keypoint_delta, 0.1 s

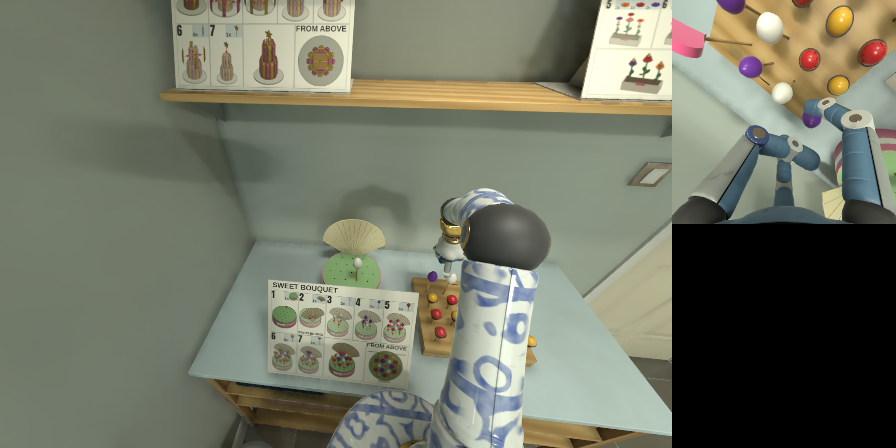R 378 618 525, 26 96 9, -96 26 2, 48, tips 0 28 102, 29 17 146, -29 17 147. Base. Camera 1628, 0 64 77, 100 0 0

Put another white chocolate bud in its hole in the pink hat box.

R515505497502498500511499500t500500500i500500500m500500500
